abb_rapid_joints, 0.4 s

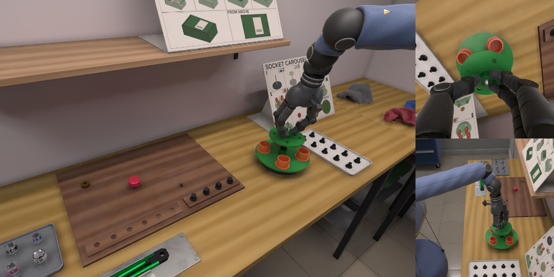R joints 146 37 -132 106 -71 30 82, 754 -288 140, 16 -2 -99, 37 93 4, 15, tips 0 -19 176, 15 19 177, -15 19 178. Torso joints 360. Base. Camera 262 327 574, 71 -43 -55, -48 -87 6
MoveAbsJ [145.7,37.1,-132.1,106.1,-71.3,30.4,82.3], vmax, fine, tool0;
g_MoveTo 15.3;
Set_thumb [0.0,-18.8,175.8];
Set_index [15.2,18.7,177.0];
Set_middle [-15.2,19.3,178.2];
Set_torso [359.7];
Set_base [0.0,0.0,0.0];

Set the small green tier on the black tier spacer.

MoveAbsJ [145.7,37.0,-132.1,105.9,-71.4,30.6,82.2], vmax, fine, tool0;
g_MoveTo 2.5;
Set_thumb [0.0,-19.9,175.8];
Set_index [15.2,19.7,177.0];
Set_middle [-15.2,20.3,178.2];
